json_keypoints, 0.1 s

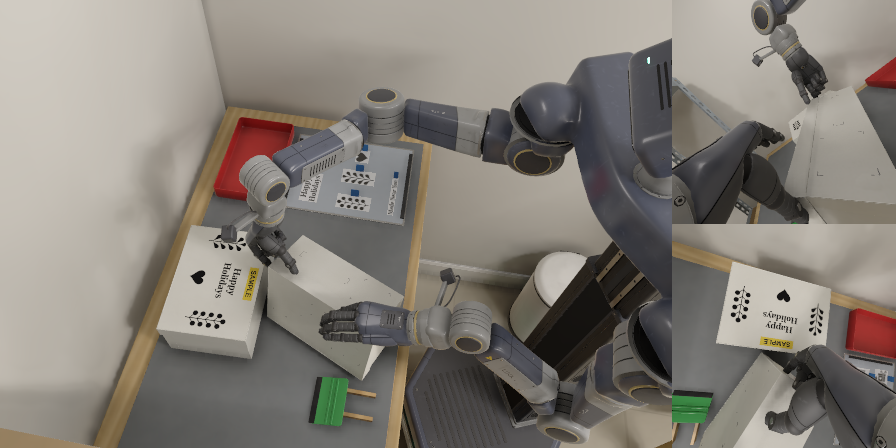R 578 -177 212, -38 48 -79, 56 -57 -61, 41, tips 15 8 124, 15 84 125, 6 44 75, -10 40 67, -22 39 60. L 463 -16 213, 43 -18 -89, -82 35 -46, 96, tips 14 14 122, 21 -101 126, 4 -106 125, -13 -107 122, -28 -104 102. Base. Camera 587 379 1209, -12 -53 -84, -98 21 1
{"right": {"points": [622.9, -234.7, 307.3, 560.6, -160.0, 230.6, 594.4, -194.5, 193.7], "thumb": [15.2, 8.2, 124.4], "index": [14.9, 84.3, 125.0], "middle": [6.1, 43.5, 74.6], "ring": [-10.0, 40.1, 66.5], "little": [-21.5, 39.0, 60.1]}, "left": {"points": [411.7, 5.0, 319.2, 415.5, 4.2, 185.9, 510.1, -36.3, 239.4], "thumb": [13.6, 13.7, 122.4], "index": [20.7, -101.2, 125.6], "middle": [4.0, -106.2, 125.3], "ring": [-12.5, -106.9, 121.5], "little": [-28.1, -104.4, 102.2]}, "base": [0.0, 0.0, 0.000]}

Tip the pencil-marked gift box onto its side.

{"right": {"points": [632.3, -222.9, 299.0, 570.5, -148.5, 222.2, 602.8, -181.1, 186.7], "index": [15.6, 78.0, 124.7], "middle": [6.1, 43.5, 74.7], "ring": [-10.1, 39.9, 66.2], "little": [-20.9, 39.1, 59.5]}, "left": {"points": [423.0, 13.8, 313.0, 431.7, 11.0, 181.9, 518.9, -25.8, 232.3], "thumb": [18.0, 3.4, 125.5], "index": [20.9, -105.4, 123.9]}, "base": [-0.1, -0.2, -0.001]}
